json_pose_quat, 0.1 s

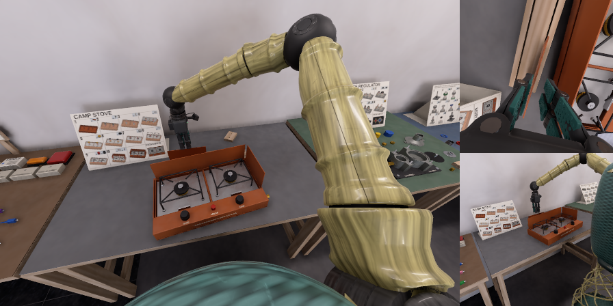R 797 -14 177, 0 0 -100, -99 11 0, 24. Base. Head -18 43. Camera 130 -26 695, 70 -23 -68, -31 -95 0
{"arm": {"position": [0.797, -0.014, 0.177], "rotation": [0.002, 0.666, -0.746, 0.001], "gripper": 0.024}, "base": [0.000, 0.000, 0.000], "head": [-0.312, 0.744]}

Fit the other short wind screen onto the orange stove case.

{"arm": {"position": [0.798, -0.014, 0.173], "rotation": [-0.001, 0.665, -0.747, 0.002]}}
